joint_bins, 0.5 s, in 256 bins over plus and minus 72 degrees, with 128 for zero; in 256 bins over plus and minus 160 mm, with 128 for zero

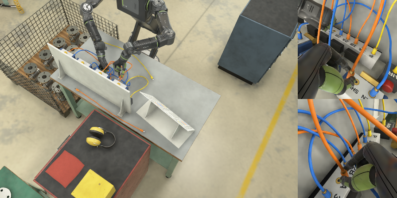R joints 88 4 -115 66 70 -29 -28, 623 70 889, 66 -18 -73, -2 97 -26, 3, tips 13 34 125, 16 58 127, 6 45 62, -10 43 56, -22 42 51. L joints 94 48 -90 84 84 -64 -81, 626 280 1044, 66 38 -65, 9 82 57, 3, tips 16 -34 124, 16 -59 125, 6 -45 63, -10 -43 56, -22 -42 51. Torso joints 445. Base. Camera 1389 955 2550, -42 -24 -88, -54 84 3

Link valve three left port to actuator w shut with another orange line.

123 127 127 125 110 130 142 0 129 131 127 129 126 127 128 128 128 128 128 128 128 128 128 125 126 128 121 130 128 122 1 128 126 127 129 131 127 128 128 128 128 128 128 128 128 128 128 128 128 128
